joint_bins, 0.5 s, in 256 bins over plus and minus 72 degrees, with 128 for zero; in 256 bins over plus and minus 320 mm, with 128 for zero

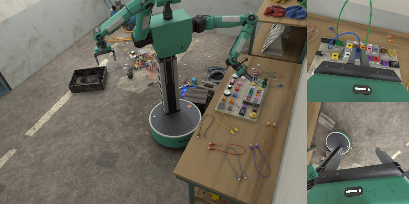R joints 153 -10 102 123 32 64 89, 262 -537 510, 0 0 -100, 0 -100 0, 110. L joints 78 77 -116 124 12 -80 118, 494 502 170, 56 56 -61, 71 -71 0, 15. Torso joints 773. Base. Camera 1817 -521 1471, -72 12 -68, 28 95 -12

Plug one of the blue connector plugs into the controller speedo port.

128 128 128 128 128 128 128 255 117 120 127 118 121 131 138 0 128 128 128 128
